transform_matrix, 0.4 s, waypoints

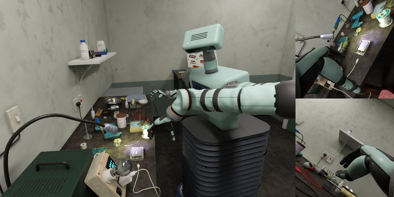R 266 -512 847, 87 13 -48, 48 -3 87, 17, tips 13 25 105, 17 54 106, 3 55 105. L 429 200 919, 0 -1 -100, -82 57 0, 81, tips 13 8 104, 18 -86 105, 3 -86 106. Base. Camera 628 804 1303, -22 -92 -32, -97 25 -5
right matrix: -0.106 0.483 0.869 0.266 0.991 -0.026 0.135 -0.512 0.087 0.875 -0.476 0.847; gripper: 0.017; thumb: 0.013 0.025 0.105; index: 0.017 0.054 0.106; middle: 0.003 0.055 0.105
left matrix: -0.569 -0.822 -0.001 0.429 -0.822 0.569 -0.005 0.200 0.005 -0.002 -1.000 0.919; gripper: 0.081; thumb: 0.013 0.008 0.104; index: 0.018 -0.086 0.105; middle: 0.003 -0.086 0.106
base: 0.000 0.000 0.000

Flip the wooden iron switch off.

right matrix: 0.006 0.572 0.820 0.208 1.000 -0.004 -0.005 -0.542 0.000 0.820 -0.572 0.842; thumb: 0.013 0.025 0.104; index: 0.017 0.053 0.105; middle: 0.003 0.054 0.105
left matrix: -0.569 -0.822 -0.002 0.429 -0.822 0.569 -0.005 0.200 0.005 -0.001 -1.000 0.918; thumb: 0.013 0.007 0.105
